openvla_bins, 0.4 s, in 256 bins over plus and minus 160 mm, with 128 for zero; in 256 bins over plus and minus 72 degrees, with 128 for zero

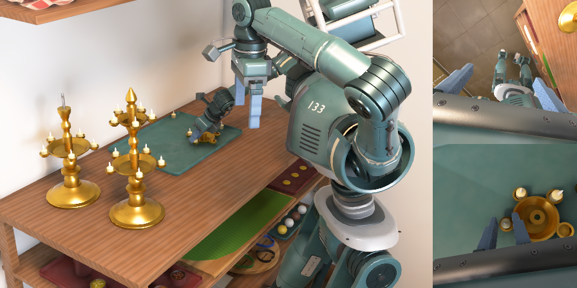R -77 -25 2013, -49 59 64, 53 -38 76, 27. L 63 -70 1153, -2 89 45, -20 -44 87, 110. Base. Camera 921, 2 -89 -45

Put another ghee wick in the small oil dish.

126 96 125 128 127 128 62 128 128 128 128 128 128 255 128 128 128
